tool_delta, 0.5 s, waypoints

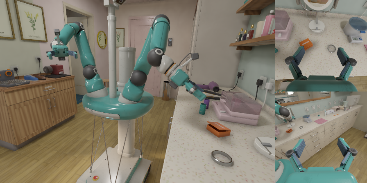R -347 33 676, 55 22 -80, -83 4 -56, 96. L 251 150 497, 76 56 -33, -36 -7 -93, 96. Camera 335, 1 27 96, 100 -3 0

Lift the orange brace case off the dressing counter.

R500500500 L436453583563513470500
